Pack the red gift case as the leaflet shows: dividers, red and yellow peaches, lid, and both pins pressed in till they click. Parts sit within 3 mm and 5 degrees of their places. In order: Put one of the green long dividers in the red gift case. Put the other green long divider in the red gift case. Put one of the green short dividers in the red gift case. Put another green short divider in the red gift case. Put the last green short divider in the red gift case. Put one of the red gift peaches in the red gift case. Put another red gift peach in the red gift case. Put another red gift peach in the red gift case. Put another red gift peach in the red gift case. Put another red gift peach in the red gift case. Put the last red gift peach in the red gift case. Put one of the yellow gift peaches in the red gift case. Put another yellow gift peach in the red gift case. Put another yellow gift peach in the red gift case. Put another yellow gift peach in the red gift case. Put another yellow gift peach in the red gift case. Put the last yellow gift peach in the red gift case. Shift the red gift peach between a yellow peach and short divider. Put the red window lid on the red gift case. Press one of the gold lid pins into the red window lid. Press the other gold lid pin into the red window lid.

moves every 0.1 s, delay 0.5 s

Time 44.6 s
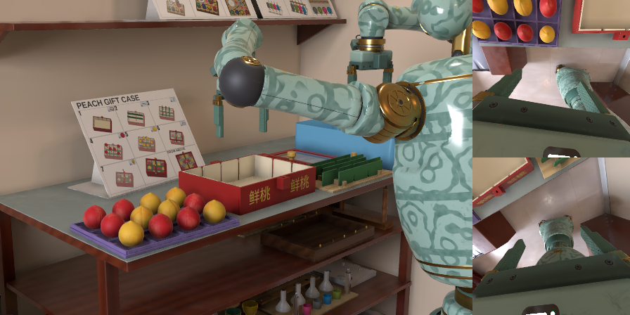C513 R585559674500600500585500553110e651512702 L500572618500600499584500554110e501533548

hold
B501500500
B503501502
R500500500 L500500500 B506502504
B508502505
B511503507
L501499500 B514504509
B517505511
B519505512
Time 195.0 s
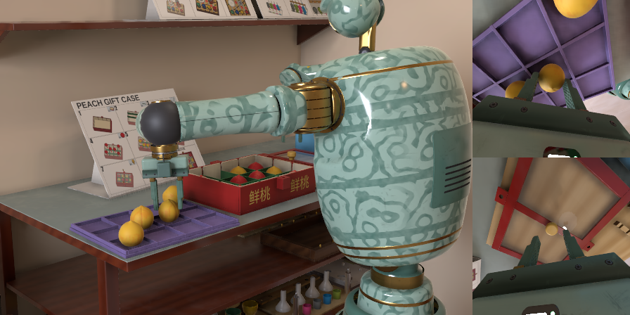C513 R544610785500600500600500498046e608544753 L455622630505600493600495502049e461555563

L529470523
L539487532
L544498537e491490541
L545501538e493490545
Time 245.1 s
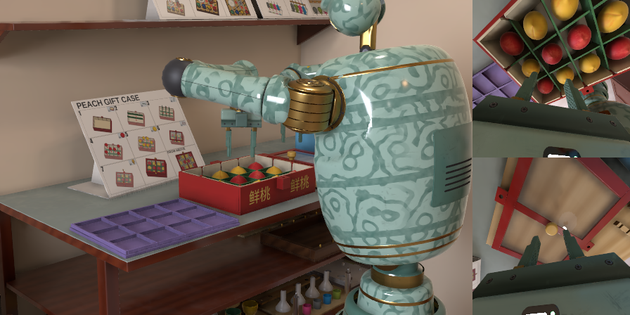C513 R544610785500600500600500498046e607544753 L502601686500600496600500502054e466539626

L532499517502500497500
L518499509
L507500503
L502500501501500499500
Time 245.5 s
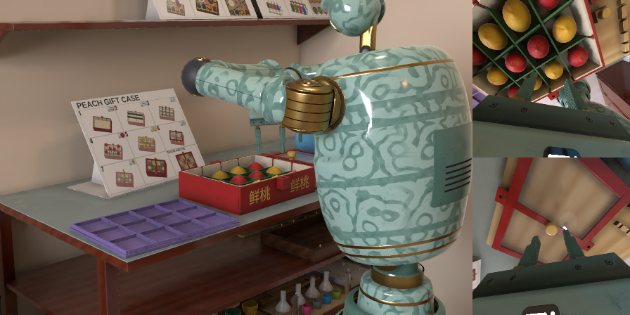C513 R544610785500600500600500498046e607544753 L521601696506600497600494502054e476540642

hold
hold
L501508500
L502516500
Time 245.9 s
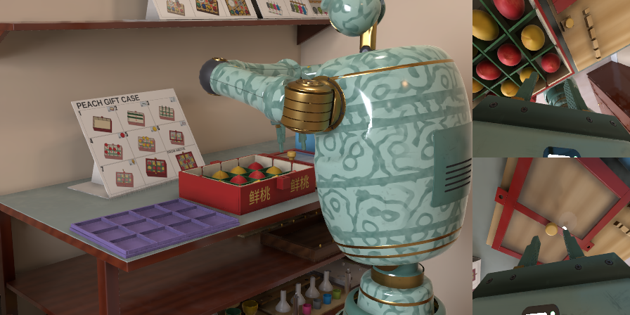C513 R544610785500600500600500498046e607544753 L537601705510599499599490502054e485541650

L501520500
L500518500
L500514500
L500510500
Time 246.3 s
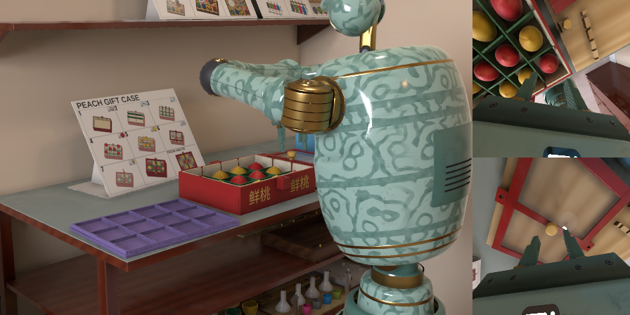C513 R544610785500600500600500498046e608544753 L538601705511599500599489502054e485541650

L500505499
hold
hold
hold
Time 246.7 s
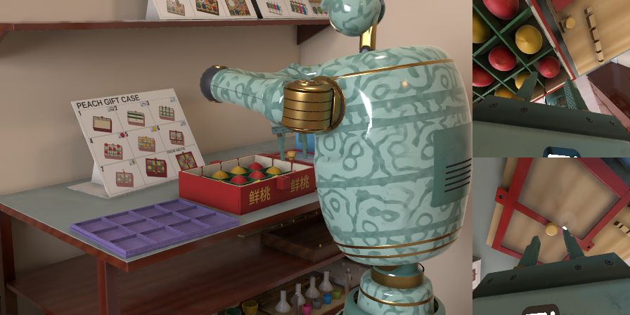C513 R544610785500600500600500498046e608544753 L538608706511599499599489502054e485546651

L500501500
L500503499
L500504499e499508499
L500505499e499508499
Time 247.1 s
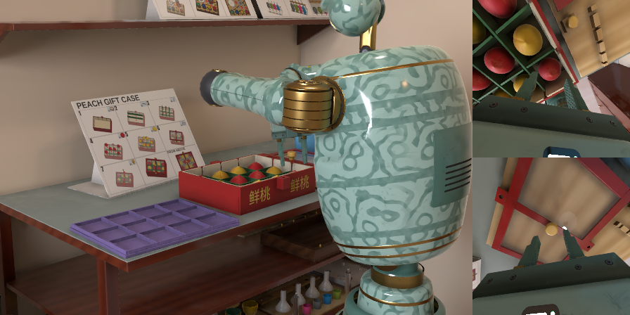C513 R544610785500600500600500498046e608544753 L538611705511599499599489502054e485548651

L501506499
L501506500
L500505500
L500505499
L500505499
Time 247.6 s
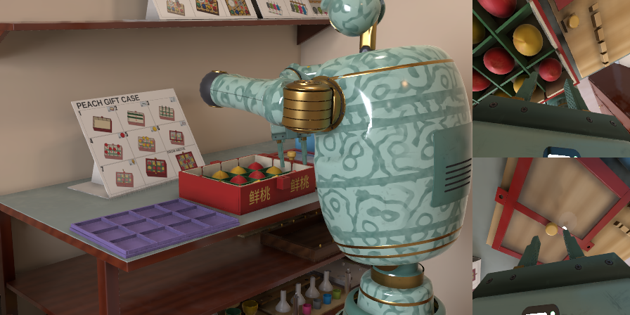C513 R544610785500600500600500498046e608544753 L538612705511599500599489502054e485550651

L501505499
L501504500
L500503500
L500502500
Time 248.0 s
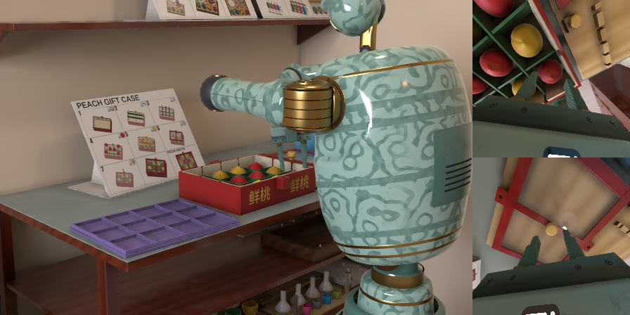C513 R544610785500600500600500498046e607544753 L538615705511599499599489502054e485552651

hold
hold
hold
L500500499
